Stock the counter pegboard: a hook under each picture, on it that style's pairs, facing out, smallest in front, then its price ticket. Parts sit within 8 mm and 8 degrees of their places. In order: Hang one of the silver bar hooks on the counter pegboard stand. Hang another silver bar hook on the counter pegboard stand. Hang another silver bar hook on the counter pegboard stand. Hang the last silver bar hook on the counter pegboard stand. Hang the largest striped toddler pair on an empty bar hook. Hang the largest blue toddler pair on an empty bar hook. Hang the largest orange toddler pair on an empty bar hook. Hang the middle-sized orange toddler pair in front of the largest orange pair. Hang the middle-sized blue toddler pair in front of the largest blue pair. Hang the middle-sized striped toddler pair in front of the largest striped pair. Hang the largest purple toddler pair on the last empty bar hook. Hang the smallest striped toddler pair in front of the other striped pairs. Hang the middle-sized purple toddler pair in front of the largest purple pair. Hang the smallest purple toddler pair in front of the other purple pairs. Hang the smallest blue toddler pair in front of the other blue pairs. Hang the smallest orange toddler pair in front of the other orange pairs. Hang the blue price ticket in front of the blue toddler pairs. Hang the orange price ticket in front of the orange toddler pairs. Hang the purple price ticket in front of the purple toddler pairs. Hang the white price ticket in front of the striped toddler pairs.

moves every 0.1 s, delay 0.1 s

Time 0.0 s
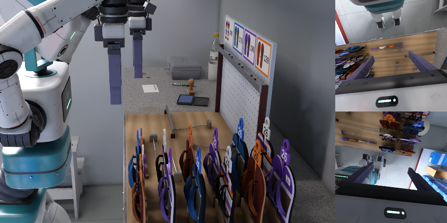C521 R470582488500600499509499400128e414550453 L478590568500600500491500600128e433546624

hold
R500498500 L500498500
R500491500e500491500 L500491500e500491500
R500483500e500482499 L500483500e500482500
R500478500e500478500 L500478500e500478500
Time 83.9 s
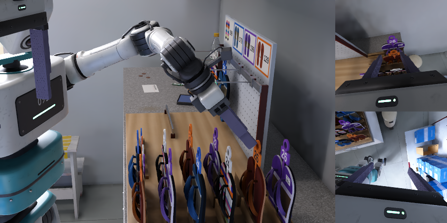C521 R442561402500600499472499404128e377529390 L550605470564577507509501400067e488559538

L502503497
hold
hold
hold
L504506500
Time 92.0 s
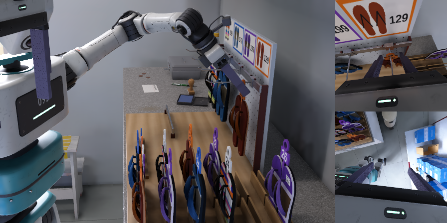C521 R442561402500600499472499404128e377529390 L559597546564576506509500400061e471560601

L471472482501500496500
L469477473502500494500e495483493
L469486467502500494500e498481488
L469496464501500494500e502483484
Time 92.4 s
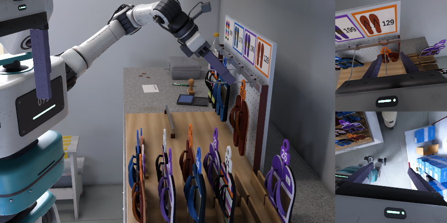C521 R442561402500600499472499404128e377529390 L546585537570572507509501400067e469554600

L470505463500500496500e505485482
L469512464e507486479
L468517465499500502500e507488477
L467521467499500503500e508489475
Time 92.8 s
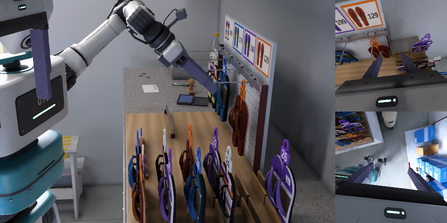C521 R442561402500600499472499404128e377528390 L531588521573568507509501400067e470547592

L467524469499500505500e509491474
L468525471499500506500e509492473
L471527473499500506500e509495473
L476527476499500506500e509498474
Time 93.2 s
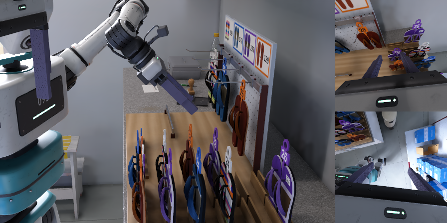C521 R442561402500600499472499404128e377529390 L517599508568573507509500400067e474542580

L486524483499501505500
L496519490
L501511496500500501500
L502504499
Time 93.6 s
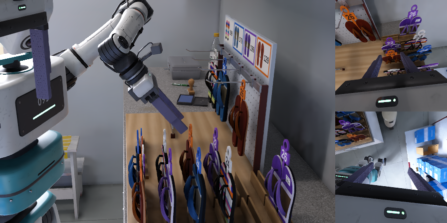C521 R442561402500600499472499404128e377529390 L512609501564576506509500400067e477543571

L501501500
hold
hold
L504505501
L509511501
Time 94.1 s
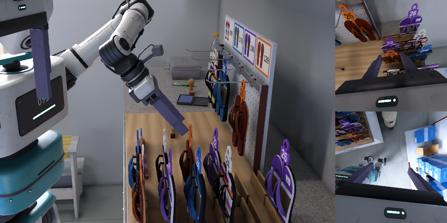C521 R442561402500600499472499404128e377529390 L512609501564577506509500400067e478543570

L514517501
L516520501
L514516502
L509510501
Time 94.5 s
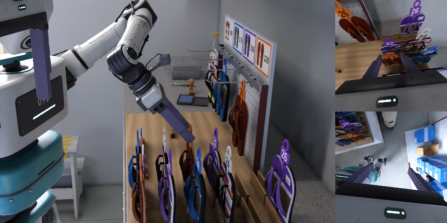C521 R442561402500600499472499404128e377529390 L518616502564577506509501400067e481547570

L504505500
hold
hold
L500499500500500500478
hold
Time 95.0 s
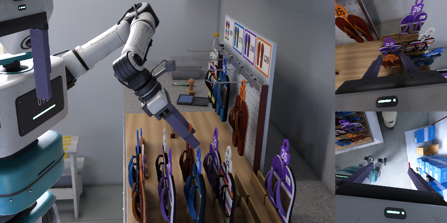C521 R442561402500600499472499404128e377529390 L520619502564577506509500400067e482549570

hold
hold
hold
hold
L499492500500500500495
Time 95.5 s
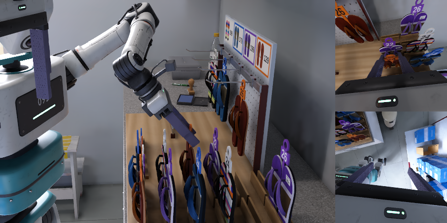C521 R442561402500600499472499404128e377529390 L520619502564577506509500400049e482549571

L499483500
L500476500e492489504
L501473501e491489505
L501478508e491493512
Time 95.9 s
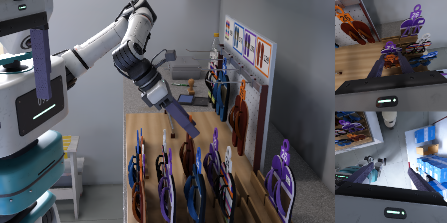C521 R442561402500600499472499404128e377529390 L520611502564577506509500400049e480546572

L502485518500501500500
L504490534500502500500
L505491546500502500500
L505490552501501502500
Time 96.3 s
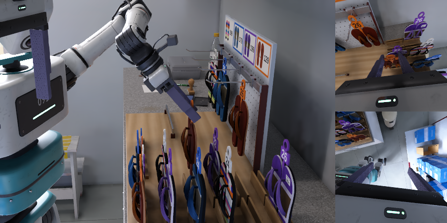C521 R442561402500600499472499404128e377529390 L521604513564577504507500400049e476546582

L505488552501500504500
L507487549501499501500e477518539
L510488545500498498500e478517532
L512491534500498497500
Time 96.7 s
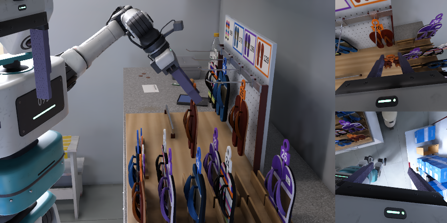C521 R442561402500600499472499404128e377529390 L525599535562578505507501400049e467555603

L513494522500498498500
L509498510
L504499503
hold
